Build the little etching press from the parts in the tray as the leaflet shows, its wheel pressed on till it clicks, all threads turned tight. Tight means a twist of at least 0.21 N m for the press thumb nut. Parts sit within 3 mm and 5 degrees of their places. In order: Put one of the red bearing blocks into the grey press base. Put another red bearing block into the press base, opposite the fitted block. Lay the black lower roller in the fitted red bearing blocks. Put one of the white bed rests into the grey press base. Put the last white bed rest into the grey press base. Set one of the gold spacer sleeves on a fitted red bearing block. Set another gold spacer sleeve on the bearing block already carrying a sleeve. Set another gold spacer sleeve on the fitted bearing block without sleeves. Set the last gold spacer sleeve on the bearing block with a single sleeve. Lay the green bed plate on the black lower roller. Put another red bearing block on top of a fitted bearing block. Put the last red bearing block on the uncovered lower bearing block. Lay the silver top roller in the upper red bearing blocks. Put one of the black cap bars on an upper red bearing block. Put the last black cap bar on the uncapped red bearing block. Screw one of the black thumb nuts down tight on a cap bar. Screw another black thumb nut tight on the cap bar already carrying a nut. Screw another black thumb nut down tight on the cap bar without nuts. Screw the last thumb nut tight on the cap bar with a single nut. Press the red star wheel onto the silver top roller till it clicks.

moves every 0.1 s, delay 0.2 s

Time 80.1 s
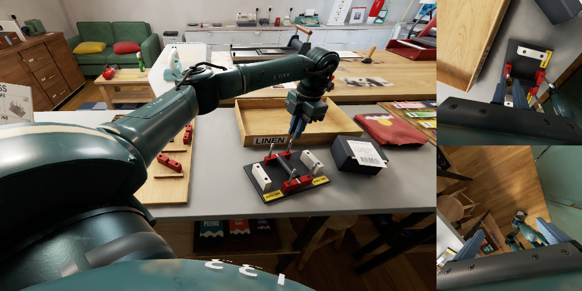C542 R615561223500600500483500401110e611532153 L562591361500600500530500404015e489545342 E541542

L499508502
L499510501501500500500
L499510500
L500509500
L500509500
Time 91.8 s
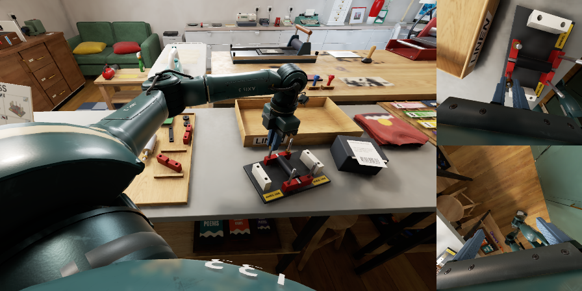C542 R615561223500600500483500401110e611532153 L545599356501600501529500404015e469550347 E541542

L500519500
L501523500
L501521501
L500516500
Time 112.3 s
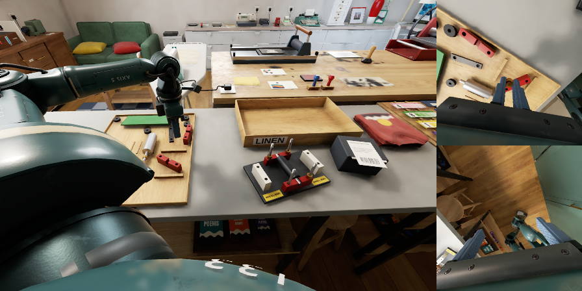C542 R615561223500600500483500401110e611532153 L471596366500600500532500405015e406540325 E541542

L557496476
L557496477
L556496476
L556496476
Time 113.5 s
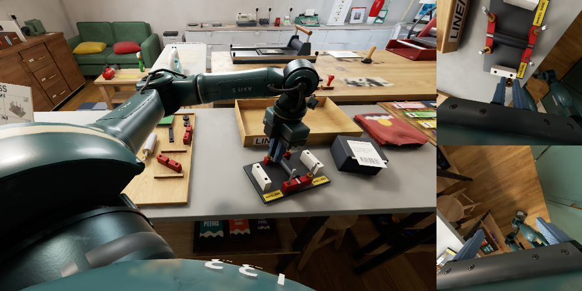C542 R615561223500600500483500401110e611532153 L543591334500600500530500405015e467550347 E541542

L515500494
L505500498
hold
hold
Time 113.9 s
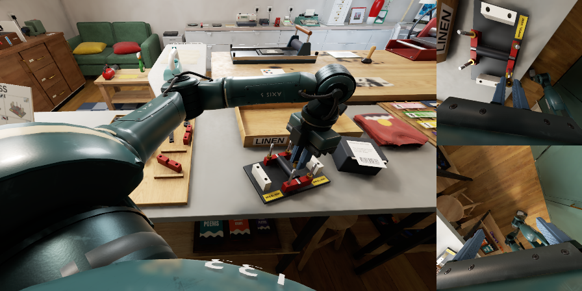C542 R615562223500600500483500401110e611532153 L554591330500600500530500405015e481550345 E541542

L499505499
L498510498
L498513499
L499513500
L500513500
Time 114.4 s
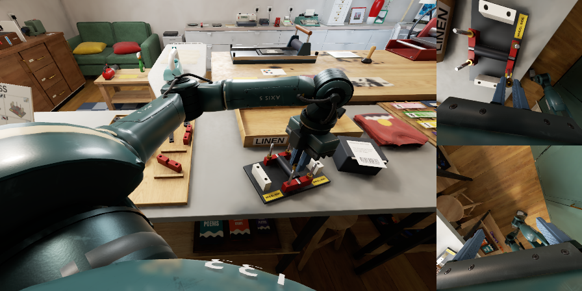C542 R615561223500600500483500401110e611532153 L553593329500600500530500405015e480551345 E541542

L500512500
L499508500
hold
hold
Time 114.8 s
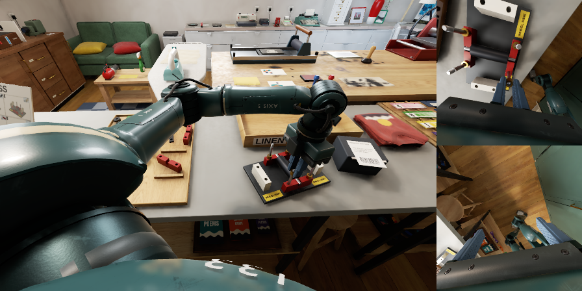C542 R615561223500600500483500401110e611532153 L553599329500600500530500405015e480554344 E541542

L500510500
L500520500
L500524500
L500521500
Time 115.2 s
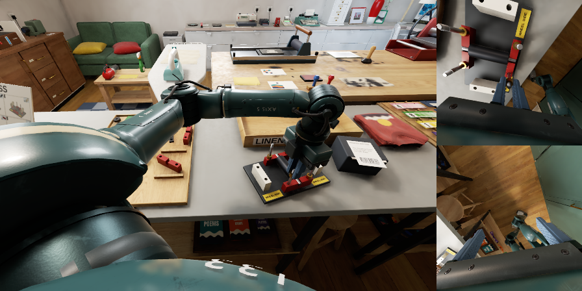C542 R615561223500600500483500401110e611532153 L553602329500600500530500405015e479555344 E541542

L500515500501500500500
L500510500
L500505500
hold
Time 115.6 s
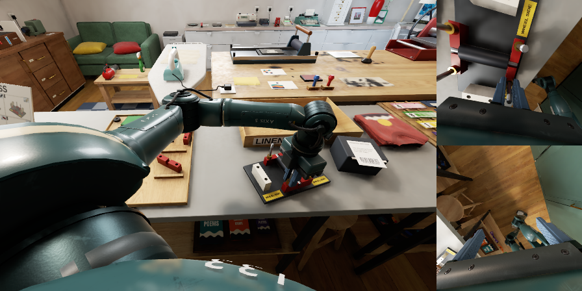C542 R615561223500600500483500401110e611532153 L553610329500600500530500404015e479559343 E541542

hold
L500500500
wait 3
L500500500500500500510
L500500500500500500508
hold
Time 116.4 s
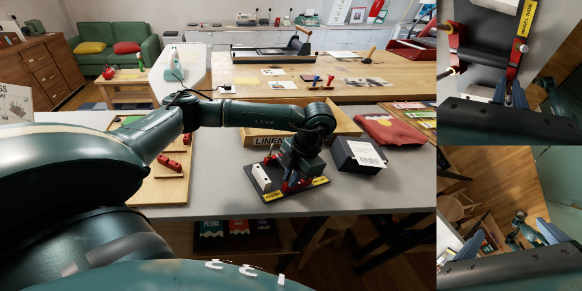C542 R615561223500600500483500401110e611533153 L554610329500600500530500405015e479559343 E541542

hold
L500495500
L500481500
L500466500
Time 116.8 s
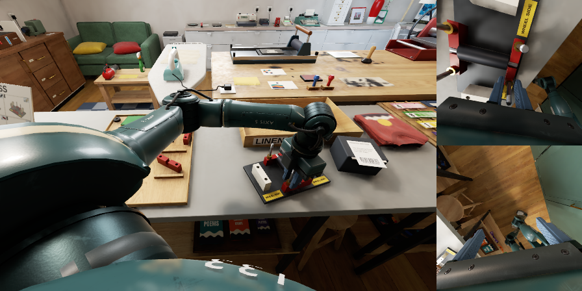C542 R615561223500600500483500401110e611532153 L553610329500600500530500404023e479559343 E541542

L500454500
L495451504499501500540e497474505
L481459512499501500540e481470508
L465474521500501500540
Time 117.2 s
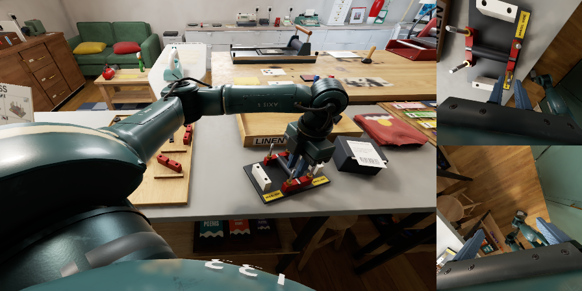C542 R615561223500600500483500401110e611532153 L553594329500600500529500404023e480553344 E541542

L455488527500501500540
L450497529500501501540
L448501530500501501540
L448502530500501500540
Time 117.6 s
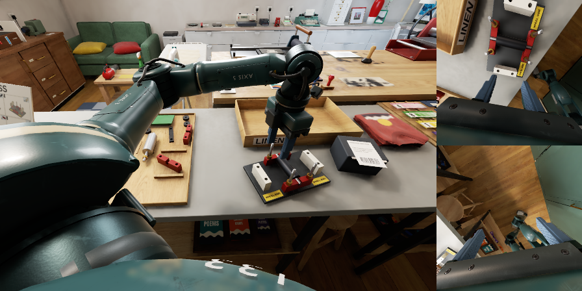C542 R615561223500600500483500401110e611532153 L538585339500600500528500404058e467545348 E541542

L448503530500502500500
L448504530
L448505530500501501500
L449505530500501501500
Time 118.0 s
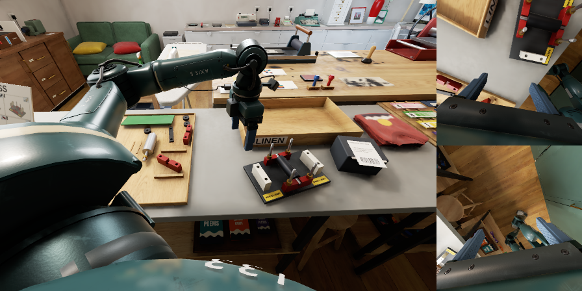C542 R615561223500600500483500401110e611532153 L516586352500600500526500403094e444545346 E541542

L448506530
L448505530500501500500
L448505530500502500500
L449505530
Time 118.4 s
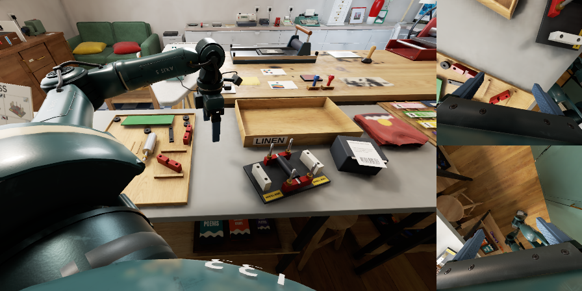C542 R615561223500600500483500401110e611532153 L494588365500600500525500403102e425544340 E541542

L449506529500501500500
L448505529500501501500
L448505529501502501500
L449505529
